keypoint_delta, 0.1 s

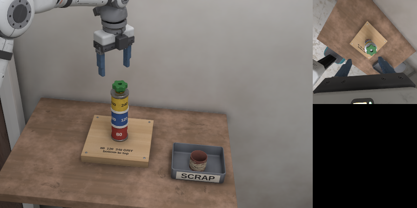R -89 593 1009, 0 100 0, 74 0 67, 80. Camera 1695, 3 58 81, 100 -6 0

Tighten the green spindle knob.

done
